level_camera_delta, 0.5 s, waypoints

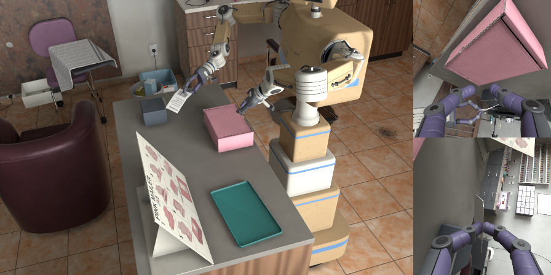R -144 891 1514, -64 32 -70, -21 -95 -24, 0, tips 0 -5 145, 0 6 146. L 96 877 1342, -47 74 48, -50 23 -84, 20, tips 0 18 146, 0 -18 146. Base. Camera 1924, -3 61 79, 100 5 0

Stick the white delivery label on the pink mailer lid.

R563500471499457499500t500513493i500478488 L500500500500500500501t500500500i500500500 B500500500
